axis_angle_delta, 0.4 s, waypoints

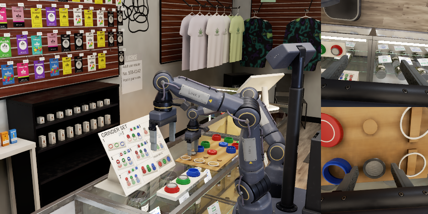R 551 -207 31, 0 0 -100, 0 100 0, 68. L 309 472 323, 0 0 -100, 0 100 0, 110. Base. Camera -368 1510 748, 54 -81 -23, -83 -55 0

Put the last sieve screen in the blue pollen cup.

right position: 0.0 0.0 0.0; rotation: 0.56 -0.82 0.08 0.1; gripper: 4.7
left position: 0.0 0.0 0.0
